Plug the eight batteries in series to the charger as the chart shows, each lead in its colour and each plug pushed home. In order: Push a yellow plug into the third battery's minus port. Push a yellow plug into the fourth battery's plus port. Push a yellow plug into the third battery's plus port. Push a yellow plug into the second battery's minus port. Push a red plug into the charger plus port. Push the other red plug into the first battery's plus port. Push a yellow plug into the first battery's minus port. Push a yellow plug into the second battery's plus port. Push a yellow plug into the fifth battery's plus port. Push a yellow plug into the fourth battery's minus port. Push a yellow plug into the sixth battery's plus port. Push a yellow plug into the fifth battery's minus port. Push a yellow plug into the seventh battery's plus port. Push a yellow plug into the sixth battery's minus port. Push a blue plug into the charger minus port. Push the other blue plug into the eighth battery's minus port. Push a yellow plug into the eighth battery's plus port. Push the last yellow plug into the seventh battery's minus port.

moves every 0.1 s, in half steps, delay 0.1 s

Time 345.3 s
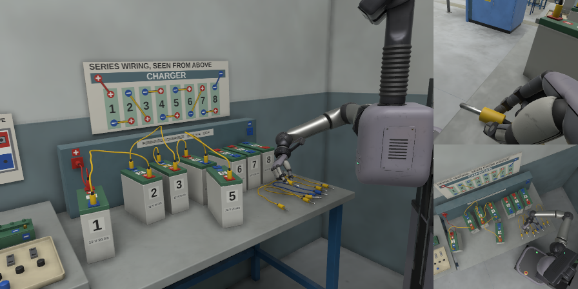C512 R563593526532581450419496442005t513525604i513548605m506537556r492534551e637539566

R460348530549476546500t503522491i503479490m500500498r500501498
R460350530551480546500
R460350530553484547500t506519493i500481491m500501498
R461350528553488547500t505513496i501488495r500501499
R461350526553490547500t504510497i501491497
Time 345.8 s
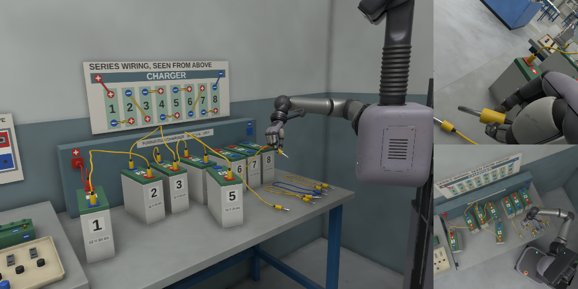C512 R555564534508598484430494429005t512526604i514548605m506538553r492535548e638535566

R464350525553494547500
R466350523552498549500t501510497r499501499
R471350520554502551500
R476352517555504554500
R480362514552506553500
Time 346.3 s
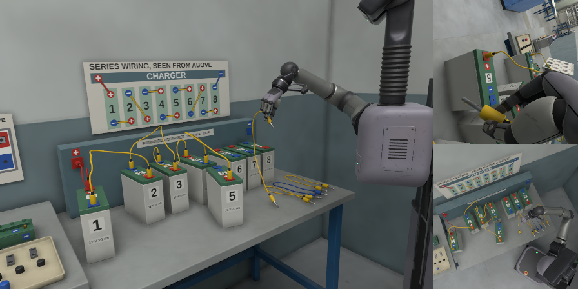C512 R546534540476595520434499425006t515526604i513549606m506538552r491536547e633527566

R484380509545508547500
R488408506535508537500e490484498
R491436502525506526500t499509497
R496464501515504516500
hold
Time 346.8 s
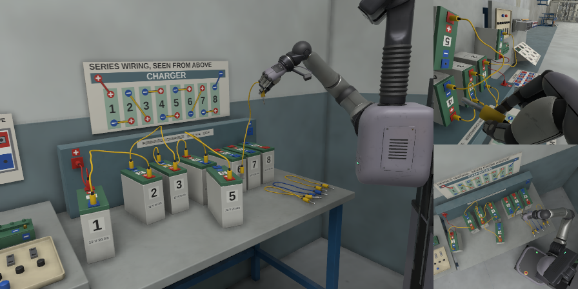C512 R543511544452574547431500428006t515526604i513549606m506538552r491536547e632521565

hold
hold
R498498498
hold
hold
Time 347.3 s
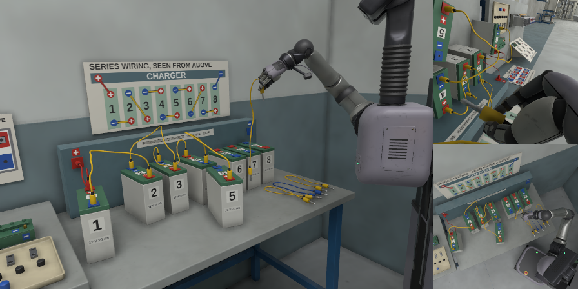C512 R542509544449571550430500429006t514525604i513549606m506538552r491536547e631521565

hold
hold
hold
hold
hold
